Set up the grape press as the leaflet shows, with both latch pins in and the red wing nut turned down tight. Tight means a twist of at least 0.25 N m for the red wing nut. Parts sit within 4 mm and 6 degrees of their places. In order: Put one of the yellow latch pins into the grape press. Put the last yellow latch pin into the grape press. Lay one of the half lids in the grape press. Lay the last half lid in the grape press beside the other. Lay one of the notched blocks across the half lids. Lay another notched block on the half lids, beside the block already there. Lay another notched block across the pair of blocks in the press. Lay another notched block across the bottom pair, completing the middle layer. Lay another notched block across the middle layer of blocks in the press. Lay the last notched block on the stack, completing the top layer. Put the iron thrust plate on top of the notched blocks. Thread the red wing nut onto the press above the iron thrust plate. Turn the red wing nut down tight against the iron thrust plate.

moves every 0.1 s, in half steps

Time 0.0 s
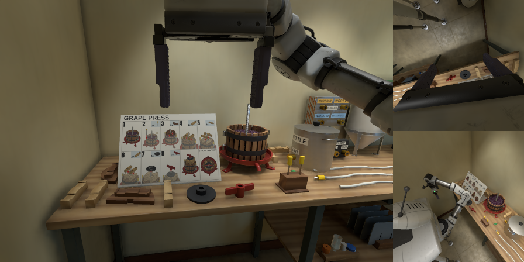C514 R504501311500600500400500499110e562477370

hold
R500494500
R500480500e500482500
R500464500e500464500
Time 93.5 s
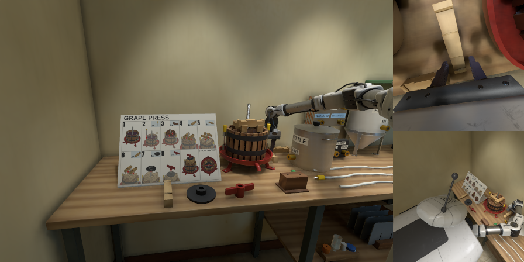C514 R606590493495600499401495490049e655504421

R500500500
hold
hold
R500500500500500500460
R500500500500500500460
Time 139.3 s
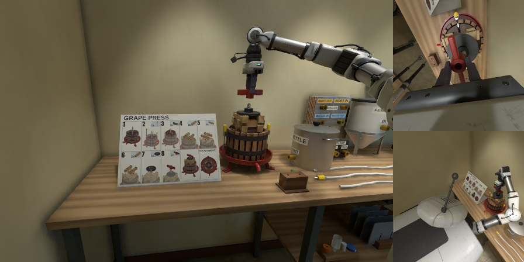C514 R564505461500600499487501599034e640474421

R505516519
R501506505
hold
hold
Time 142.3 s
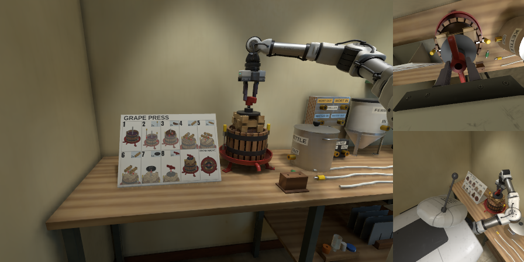C514 R565513464500600500600500507034e642470419

R501498498500532500500
hold
hold
R501502498500498500510
R501502498500498500508
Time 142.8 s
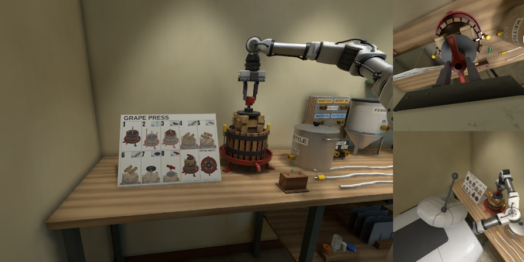C514 R565513464500600501600500501034e642469419

hold
hold
R500496500
R498484499
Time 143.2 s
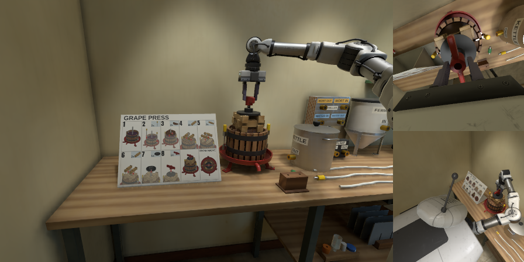C514 R565513464500600500600500501042e642469419

R497470501
R491466504
R482470510500500500460
R463482520500500500460
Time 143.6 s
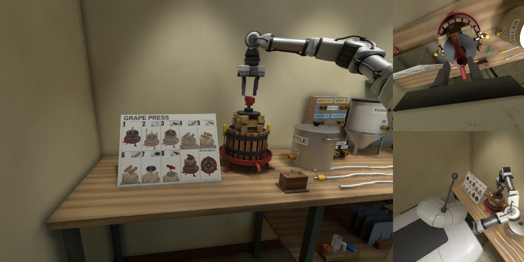C514 R564507465500600500600500501042e639467418

R450494526500500500460
R454508524
R467518517500500500472
R483528509
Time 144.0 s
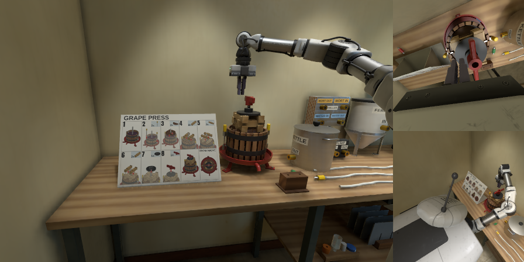C514 R555507469500600500600500501000e628468421

R497532505
R517522519
R536508533
R559500535
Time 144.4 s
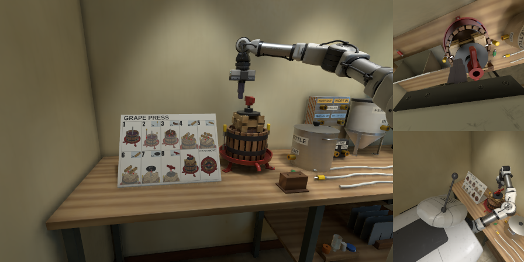C514 R556512472500600500600500501000e630471422

R576502521
R583500493
R581500464
R559500435
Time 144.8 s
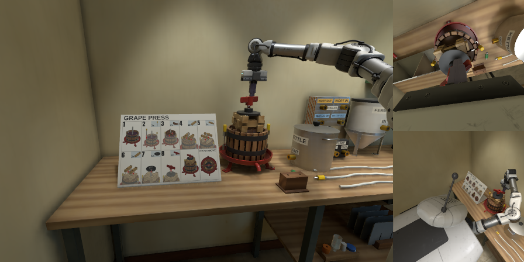C514 R573512472500600500600500501000e643470419

R531502416
R492500412
R461500421
R431500443
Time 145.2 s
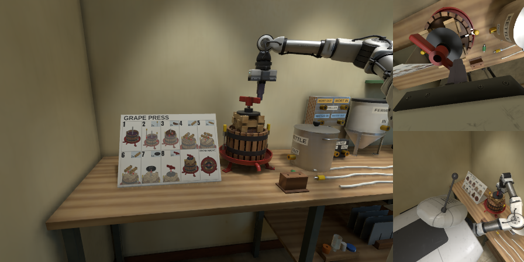C514 R573512456500600501600500501000e652467414

R415502471
R411502510500500500500
R422502542
R447502571
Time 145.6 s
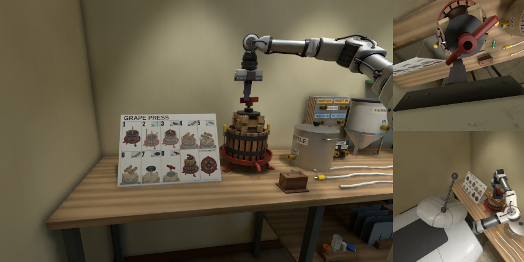C514 R557512456500600500600500501000e638467419

R475502585
R514502587
R543502576
R573500553
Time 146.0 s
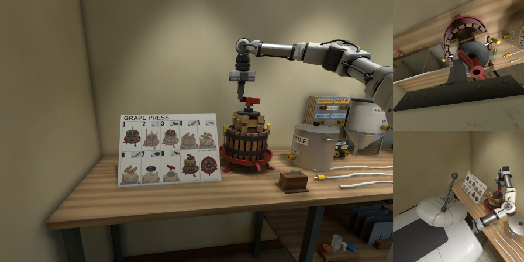C514 R557513472500600500600500501000e630470421

R586500523
R588500485
R576500454
R550500427
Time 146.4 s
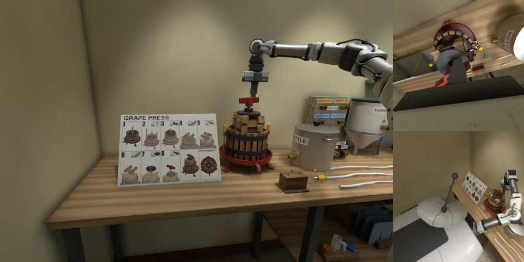C514 R574513471500600501600500501000e645469418

R519500413
R479502413e524492486
R449502426
R423502453
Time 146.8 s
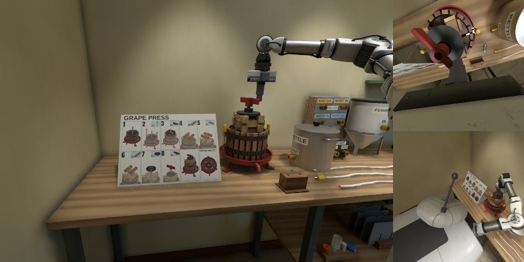C514 R572513455500600501600500501000e652467414

R414502484
R415502522
R427500552
R455502576
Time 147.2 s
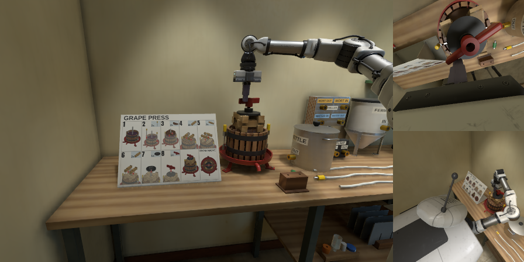C514 R556513458500600500600500501000e636467419

R486502587
R525502584
R556502570
R580500542
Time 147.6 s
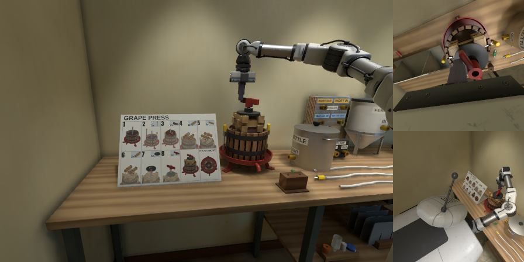C514 R559514473500600500600500501000e631470421

R589500511
R583500473
R569500443
R540502421
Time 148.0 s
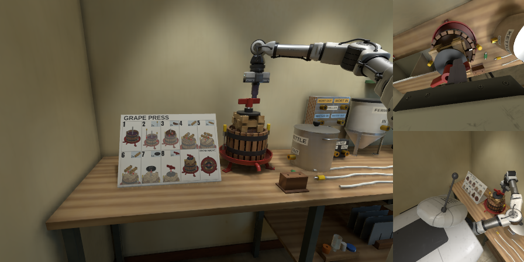C514 R575514470500600501600500501000e647469417

R506502411
R470502417e511494493
R440500432e478518517
R419502464e446524533
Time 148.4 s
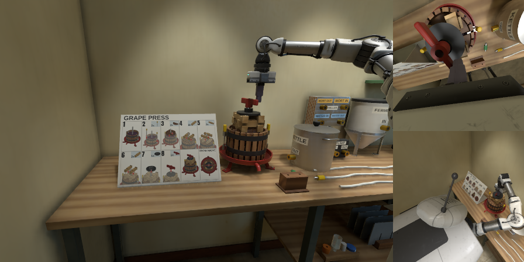C514 R571514454500600501600500501000e651468415

R410502496e424516534
R418502533
R435502559
R464502574
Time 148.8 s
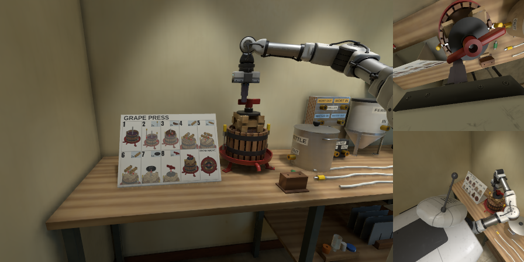C514 R555514458500600500600500501000e635471421

R487502569
R501500545
R502500520
hold
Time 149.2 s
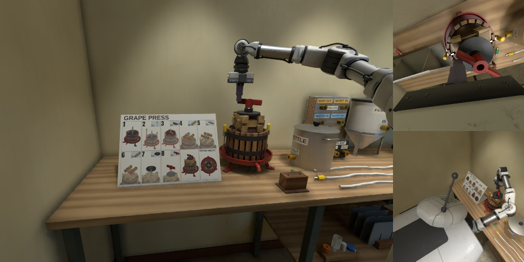C514 R554515468500600500600500501000e630472423

hold
hold
R514500520
R530500539
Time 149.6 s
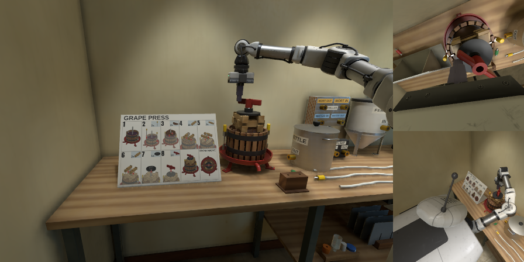C514 R555515470500600501600500501000e630473423

R552500545
R567502532
R577500511
R578500486
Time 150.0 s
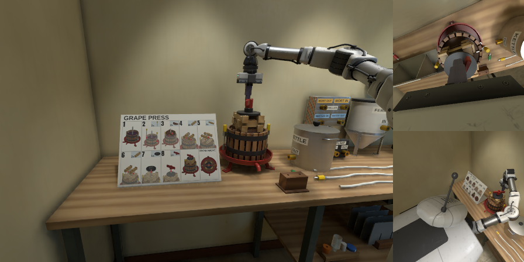C514 R566515475500600500600500501000e637473422

R567500461
R550502439
R523502425
R500502421
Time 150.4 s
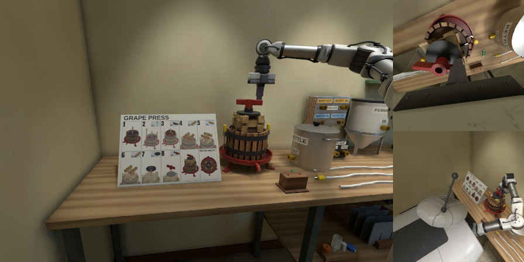C514 R577515463500600501600500501000e652472416

R473500428
R452500439
R432500462
R422500482
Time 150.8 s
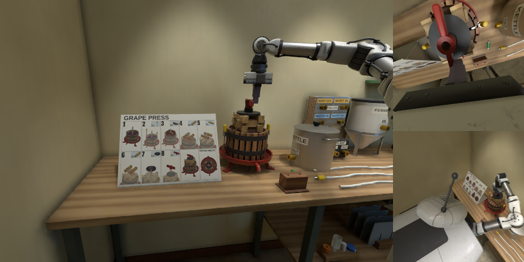C514 R567515453500600501600500501000e650469416

R425502509
R435502527
R453502537
R469500537
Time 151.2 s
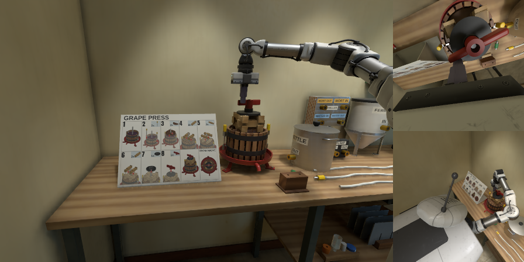C514 R555515458500600500600500501000e637470420

R483500532
R491500527
R497500517
hold
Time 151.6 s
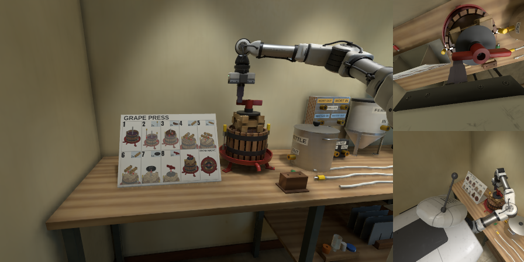C514 R553515462500600500600500502000e632471421

hold
R501500510
R500500516
R499500521
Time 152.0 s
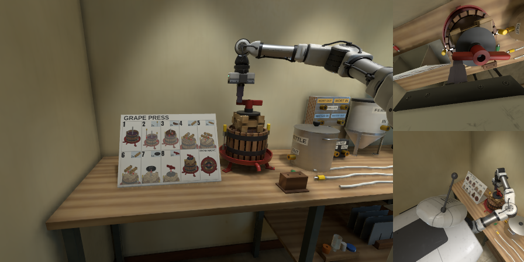C514 R553515463500600500600500501000e632471422

R501500522
R500500519
hold
hold
hold
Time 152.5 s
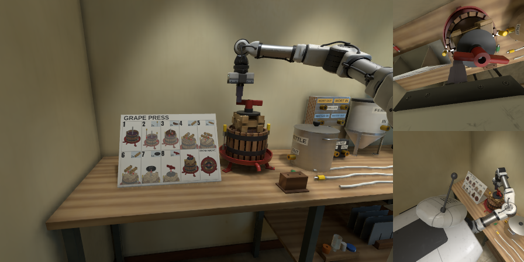C514 R553515464500600499600500502000e630471422

R504500498
R505498484
R506484478
R505464480
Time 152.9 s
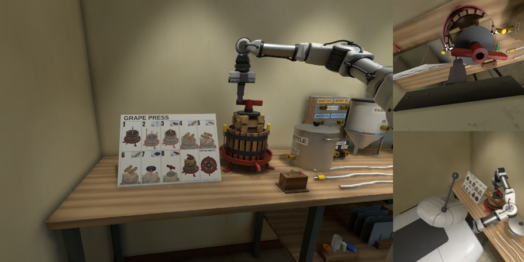C514 R553513461500600500600500501000e633470421

R508450479
R512446472500500500540
R522446450500500500540
R531446428500500500540e542472476
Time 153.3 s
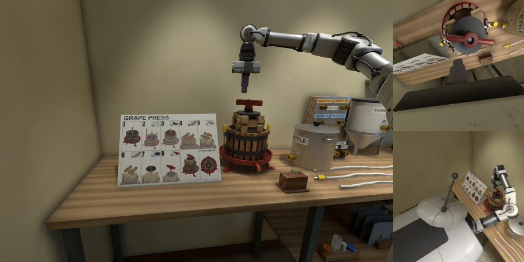C514 R556503454500600501600500501005e636464418

R535448416500500500540
R536452419498500499540
R528464437498500499540e532492484
R518476457498500499540e518512501
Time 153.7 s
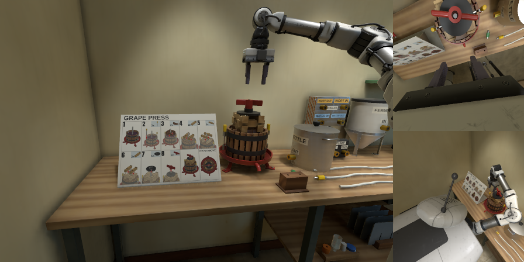C514 R562494440500600501600500501055e645460413

R509488480498500499540e507518509
R504496493498500499540
hold
hold
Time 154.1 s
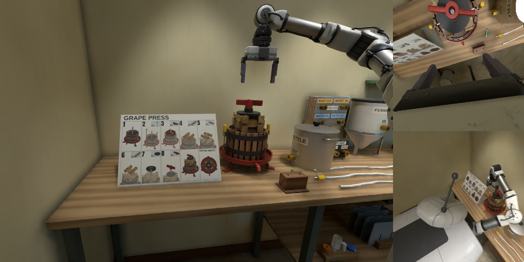C514 R563493437500600500600500501109e646462414

hold
hold
hold
hold
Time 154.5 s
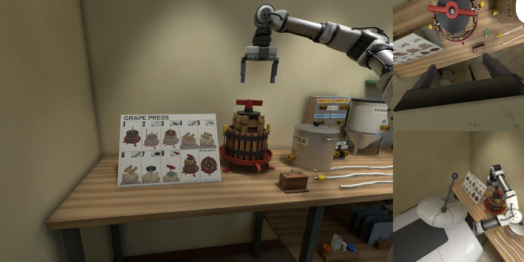C514 R563493437500600500600500501109e646462414

hold
hold
hold
hold
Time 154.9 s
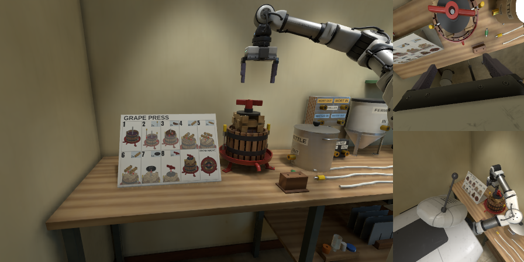C514 R563493437500600500600500501109e646462414

done
